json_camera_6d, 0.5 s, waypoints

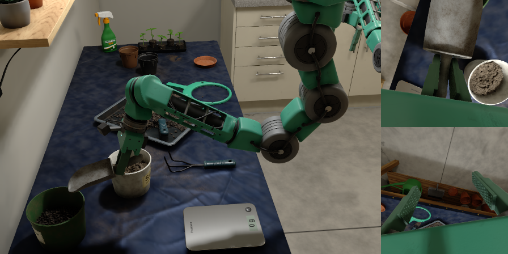R 612 -344 1710, -8 83 56, 54 50 -67, 104. L -198 125 1155, -33 89 32, -25 -41 88, 17. Base. Camera 913, -2 -84 -54
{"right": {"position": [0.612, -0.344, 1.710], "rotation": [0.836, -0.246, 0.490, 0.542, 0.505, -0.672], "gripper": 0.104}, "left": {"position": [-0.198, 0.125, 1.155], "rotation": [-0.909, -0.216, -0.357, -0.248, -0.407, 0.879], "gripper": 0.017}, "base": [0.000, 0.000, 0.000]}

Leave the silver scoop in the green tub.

{"right": {"position": [0.610, -0.343, 1.709], "rotation": [0.836, -0.246, 0.490, 0.542, 0.505, -0.672], "gripper": 0.104}, "left": {"position": [-0.259, 0.125, 1.136], "rotation": [-0.980, 0.116, -0.159, -0.194, -0.441, 0.876], "gripper": 0.000}, "base": [0.000, 0.000, 0.000]}
